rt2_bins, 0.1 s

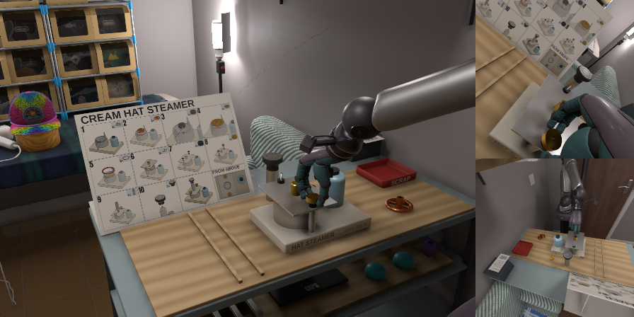R 474 126 127, -1 0 -100, 100 -6 -1, 32, tips 15 24 124, 24 70 125, 6 70 125, -10 40 66, -21 39 60. Base. Camera -161 690 586, 79 -47 -40, -52 -85 -2

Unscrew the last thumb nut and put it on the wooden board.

0 129 128 128 128 128 95 170 128 128 128 128 128 128 128 128 128 128 128 128 128 128 128 128 128 128
